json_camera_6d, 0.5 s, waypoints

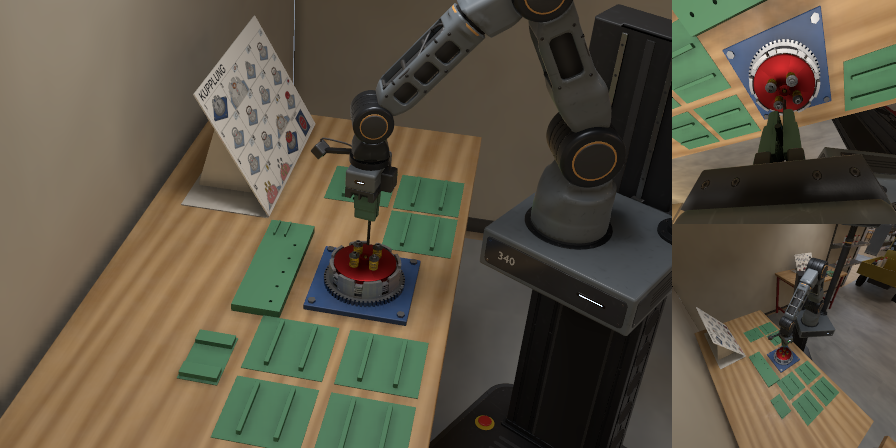R 55 -24 1669, -3 83 56, 36 -52 78, 4. Base. Camera 1088, 4 -83 -56
{"arm": {"position": [0.055, -0.024, 1.669], "rotation": [-0.934, -0.222, 0.279, 0.356, -0.519, 0.777], "gripper": 0.004}, "base": [0.000, 0.000, 0.000]}

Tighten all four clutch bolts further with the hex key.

{"arm": {"position": [0.067, -0.012, 1.653], "rotation": [-0.967, -0.167, 0.193, 0.253, -0.542, 0.802], "gripper": 0.000}, "base": [0.000, 0.000, 0.000]}
